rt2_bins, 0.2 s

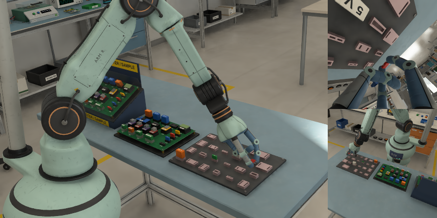R 357 -356 52, 4 -56 -83, 13 -82 56, 27, tips 0 29 103, 16 9 148, -14 7 147. Base. Camera -528 -937 740, 62 66 -43, 69 -72 -9

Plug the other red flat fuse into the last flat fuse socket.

0 125 129 131 137 151 142 234 128 128 128 128 128 128 128 128 128 128 128 128
